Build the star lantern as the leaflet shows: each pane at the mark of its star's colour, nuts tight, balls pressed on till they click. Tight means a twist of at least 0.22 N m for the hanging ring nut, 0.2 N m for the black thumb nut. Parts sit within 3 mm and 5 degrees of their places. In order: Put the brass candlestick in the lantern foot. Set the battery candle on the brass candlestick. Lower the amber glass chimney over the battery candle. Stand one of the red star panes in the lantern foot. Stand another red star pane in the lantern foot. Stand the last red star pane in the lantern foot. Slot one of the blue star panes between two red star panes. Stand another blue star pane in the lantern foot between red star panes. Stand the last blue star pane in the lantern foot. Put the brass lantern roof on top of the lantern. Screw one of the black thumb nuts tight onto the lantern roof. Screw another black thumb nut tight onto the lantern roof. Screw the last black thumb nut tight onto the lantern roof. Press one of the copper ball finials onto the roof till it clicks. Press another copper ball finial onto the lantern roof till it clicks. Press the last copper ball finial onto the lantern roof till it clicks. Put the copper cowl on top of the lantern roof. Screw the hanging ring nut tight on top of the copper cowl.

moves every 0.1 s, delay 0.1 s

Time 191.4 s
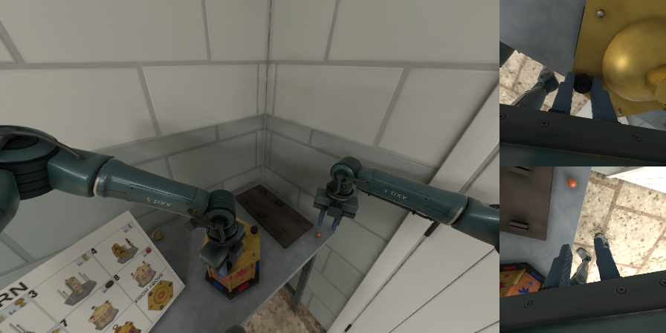C532 R562617344499600500590501457031e612561286 L483620311499600500562500579023e418532300

L500500499499532500500e500499500
L500500499499528501500
L500500499500527501500
L500500499500527500500
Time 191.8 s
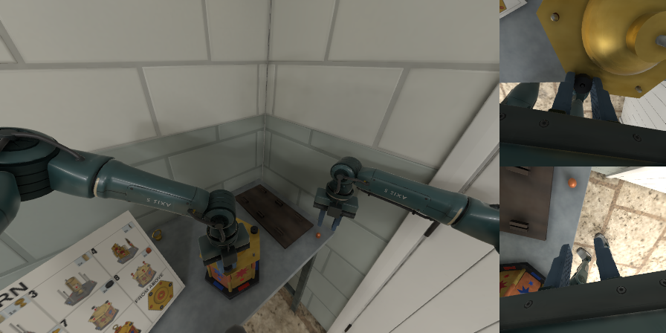C532 R562617344499600500590501457031e612561286 L483620312499600500594501535023e418532300

L500500498499527500500
L499500498499527500500
L499500498499526500500
L499500499500520501500
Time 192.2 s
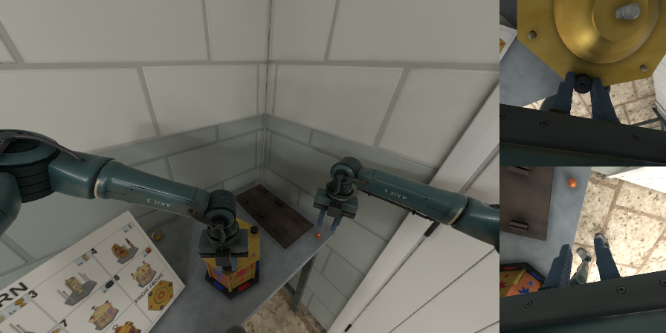C532 R562617344499600500590501457031e612561286 L483620311499600500600501496023e417533300

L500500500500499500500
hold
hold
hold
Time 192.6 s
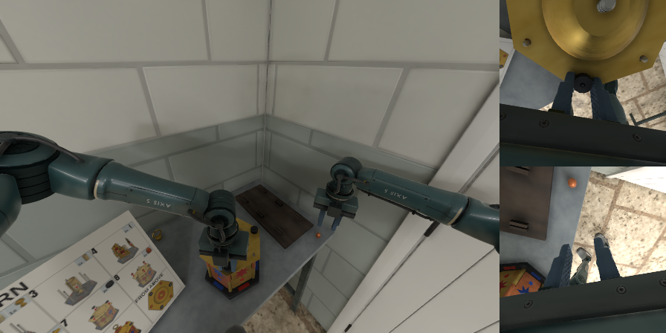C532 R562617344499600500590501457031e612561286 L483620311500600500599500487023e417534301

hold
L500500500500500500514
L500498500500500500508
L500489500
L500477500500500500500
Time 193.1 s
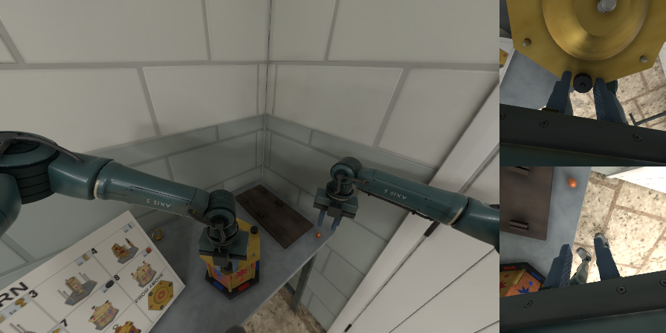C532 R562617344499600500590501457031e612561286 L483620311500600500599500487035e417534300

L500465500
L500457500
L500453500e495474491
L500452500e496474490
